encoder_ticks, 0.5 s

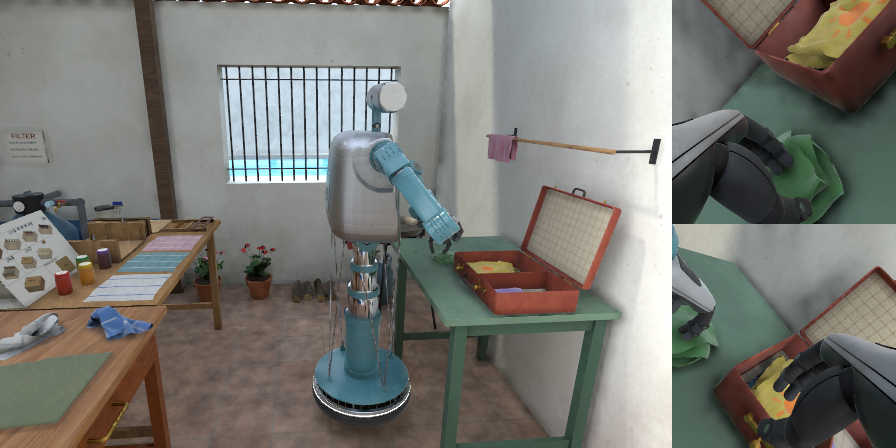R joints 37 43 -77 137 0 -83 70, 344 -102 168, 13 4 -99, 96 26 14, 32, tips 15 23 124, 21 70 125, 4 71 125. L joints 68 26 -121 111 10 -71 109, 369 79 52, 1 0 -100, -99 14 -1, 37, tips 15 -21 124, 21 -73 126, 4 -73 125. Torso joints 401. Base. Camera -271 -1627 682, 9 96 -27, 100 -9 0
2471,2539,1168,3609,2048,1109,2843,32,15,23,124,21,70,125,4,71,125,2827,2340,672,3305,2161,1241,3290,37,15,-21,124,21,-73,126,4,-73,125,401,0,0,2048

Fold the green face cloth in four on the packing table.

2471,2539,1169,3609,2049,1109,2843,32,15,23,125,21,70,125,4,71,125,2804,2329,668,3266,2142,1262,3297,38,14,-20,124,21,-72,126,4,-73,126,401,0,0,2048
